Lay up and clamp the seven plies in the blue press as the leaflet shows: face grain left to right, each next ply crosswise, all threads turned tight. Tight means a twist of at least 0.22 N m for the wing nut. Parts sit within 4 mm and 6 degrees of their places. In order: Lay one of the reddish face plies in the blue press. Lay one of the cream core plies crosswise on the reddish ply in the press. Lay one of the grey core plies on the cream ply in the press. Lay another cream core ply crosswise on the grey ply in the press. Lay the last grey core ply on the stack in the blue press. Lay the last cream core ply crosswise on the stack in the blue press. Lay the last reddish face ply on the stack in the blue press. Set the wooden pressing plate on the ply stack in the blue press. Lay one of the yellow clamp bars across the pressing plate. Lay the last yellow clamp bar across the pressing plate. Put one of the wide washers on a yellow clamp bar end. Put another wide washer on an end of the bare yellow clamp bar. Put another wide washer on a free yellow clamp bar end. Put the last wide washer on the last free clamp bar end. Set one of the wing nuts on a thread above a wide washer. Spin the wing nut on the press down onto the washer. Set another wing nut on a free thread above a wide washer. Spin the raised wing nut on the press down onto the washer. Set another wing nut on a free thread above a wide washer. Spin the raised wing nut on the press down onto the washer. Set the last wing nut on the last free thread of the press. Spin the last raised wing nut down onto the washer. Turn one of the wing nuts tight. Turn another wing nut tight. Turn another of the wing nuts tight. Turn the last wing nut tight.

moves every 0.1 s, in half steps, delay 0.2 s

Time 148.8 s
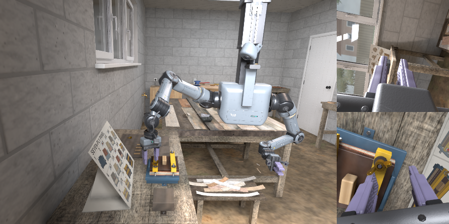C514 R482624480499600500415500447052e501527548 L662646503487501401499600501020e736627601

R477500455
R455498481
R444500515498500501500
R446500544
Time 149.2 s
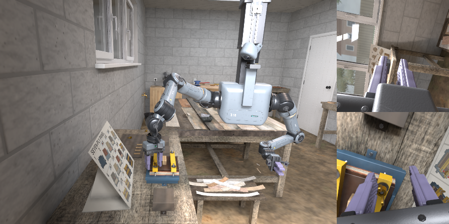C514 R485624468500600501415501447053e508530537 L662646502487501401500600501020e736626601

R468500561
R493500566
R524502546
R545502519e486494528
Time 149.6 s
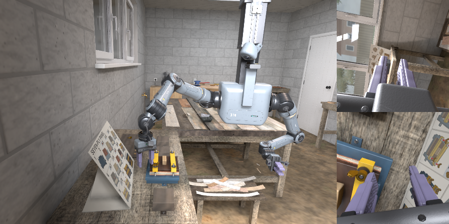C514 R475624475500600500415500447052e504529542 L662646502487501401499600501020e736626601

R555502483
R552502457
R533500440
R508498436
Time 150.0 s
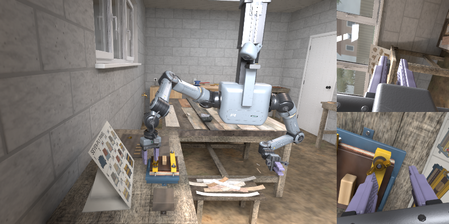C514 R482624479499600500415499447051e501527548 L662646503487501401499600501020e736627601

R479500454
R455500481
R444500515
R448500543
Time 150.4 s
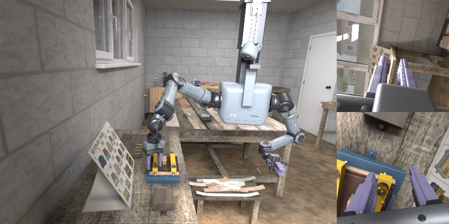C514 R485624468500600501415500447053e508530537 L662646502487501401500600501020e736627601

R467500560
R490500565e462488563
R524500546
R546500520
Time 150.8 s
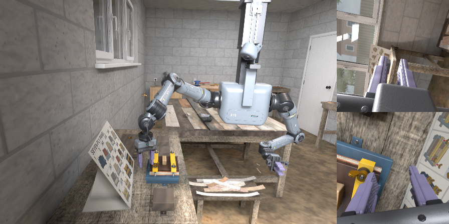C514 R475624475500600500415500447052e504529542 L662646502487501401499600501020e736627601

R554500486
R550502458
R533502440
R511500434
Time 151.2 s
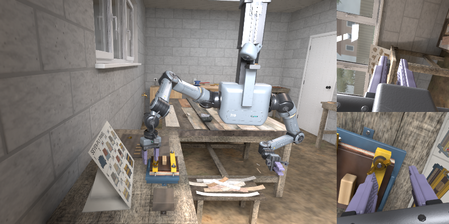C514 R482624480499600500415499447051e501527548 L662646503487501401499600501020e736627601

R480498452
R454498480
R444500515
R448500543
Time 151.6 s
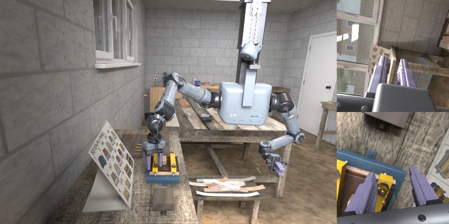C514 R485624468500600501415500447053e508529537 L662646502487501401500600501020e736627601

R466500562e459492555
R490500565
R523502545
R546502520
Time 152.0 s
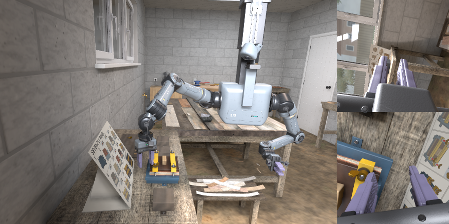C514 R475624475500600500415500447052e504530542 L662646502487501401499600501020e736627601

R555502488
R553502459
R535500439
R509498433
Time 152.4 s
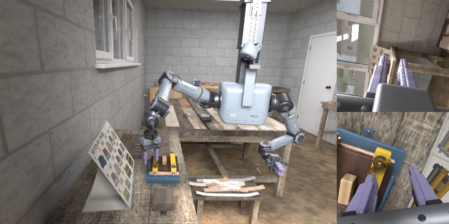C514 R482624480499600500415499447052e501527548 L662646503487501401499600501020e736627601

R478498457
R459500484
R467500498
R485500502
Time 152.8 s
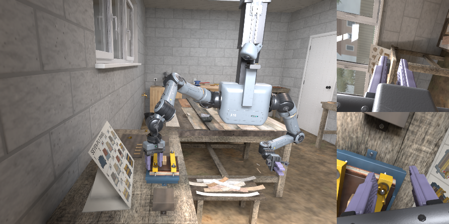C514 R485624468500600500415500447053e508529537 L662646502487501401500600501020e736627601

hold
hold
hold
hold
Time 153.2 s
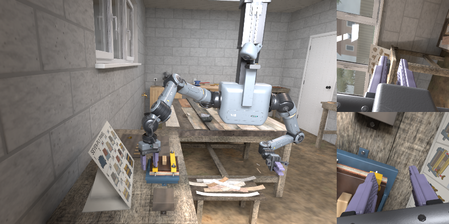C514 R481624468500600500415500447052e508530536 L662646502487501401499600501020e736627601

R497480504500500500503
R495460512500506500500
R483458544503522501500
R471470583505542502500e458482572
R461486611505556502503e441496592
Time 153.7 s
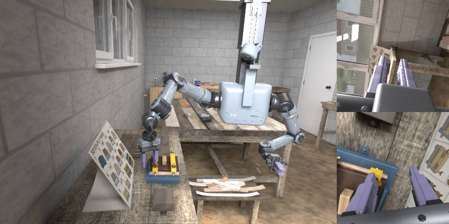C514 R480620469500600500414500448052e508528538 L662646503487501401499600501020e736627601

R457498625505562502500e445498599
R456506630507564501500e457494600
R456508627507564501500e471488592
R458512626506564499500e478492588
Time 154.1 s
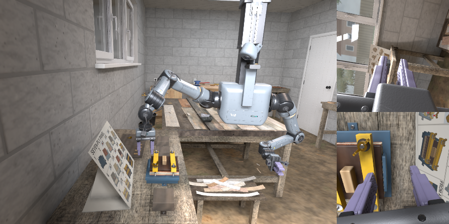C514 R472616491499600504401500485055e497525557 L662646503487501401499600501020e736627601

R458516626506564499500e482498588
R456518627508564498500e487500583
R457516625507564496500e494498576
R457518625505564497500e500496573
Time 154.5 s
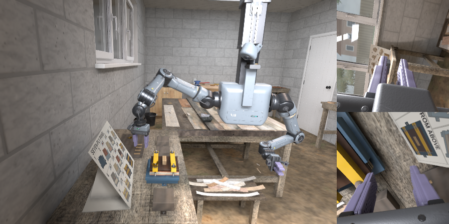C514 R463619519503600508406500533055e491524578 L662646502487501401499600501020e736627601

R458520626505564497500
R458520626506562494500
R458522626506562494500
R459522624504564495500
